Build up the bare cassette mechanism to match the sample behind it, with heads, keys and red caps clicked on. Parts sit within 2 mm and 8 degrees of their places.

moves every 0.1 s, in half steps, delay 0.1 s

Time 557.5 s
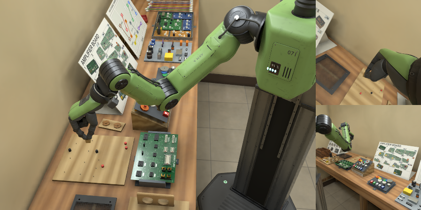C539 R440658415501600492400500499000t515541623i516553625m507545563r490542556e500659462

B467500477
B458500472
B450501463
R502498501 B444501454
R502498506 B438502449
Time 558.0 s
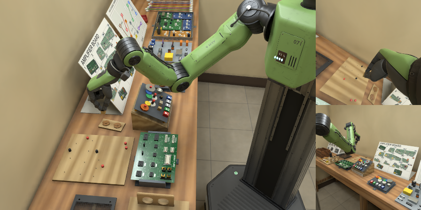C539 R449658449500600492401500511000t515541623i516553625m507545563r490542556e512659484

B434502444
B430503439
B428503436
R503498501500500500500 B427503434
B428503434
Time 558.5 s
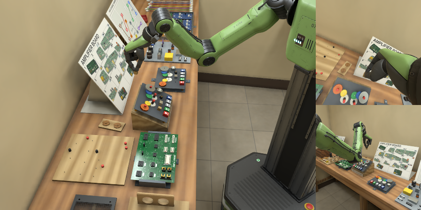C539 R476658507498600493405500532000t515541623i516553625m507545563r490542556e544659527

B430503435
B434503437
B439503442
B444502447
B450502455
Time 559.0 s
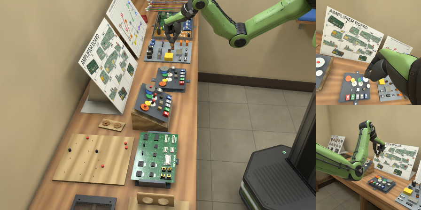C539 R514658559496600493415500552000t515541623i516553625m507545563r490542556e586659563

R497500497 B459501462
B468501469
B477501478
B486500486
R497502497
